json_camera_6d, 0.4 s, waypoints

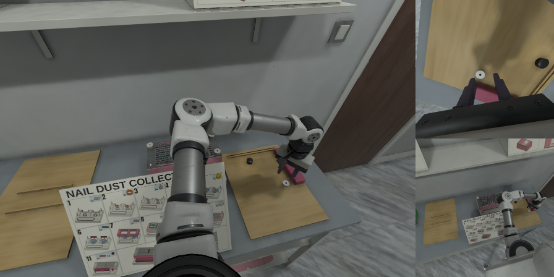R 301 135 710, 0 72 69, -76 -45 47, 38. Base. Camera 671, 0 -72 -70
{"arm": {"position": [0.301, 0.135, 0.710], "rotation": [-0.652, 0.523, -0.549, -0.758, -0.451, 0.472], "gripper": 0.038}, "base": [0.000, 0.000, 0.000]}

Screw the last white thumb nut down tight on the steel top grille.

{"arm": {"position": [0.318, 0.143, 0.709], "rotation": [-0.612, 0.544, -0.574, -0.791, -0.423, 0.442], "gripper": 0.038}, "base": [0.000, 0.000, 0.000]}
